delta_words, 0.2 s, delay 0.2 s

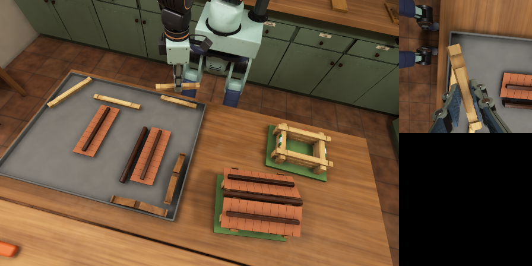R -35 511 482, -1 100 0, 13 0 -99, 19. Base. Camera 671, 7 87 49, 100 -8 0

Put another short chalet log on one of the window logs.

R right 114 down 1 near 42 ccw 16 close 19
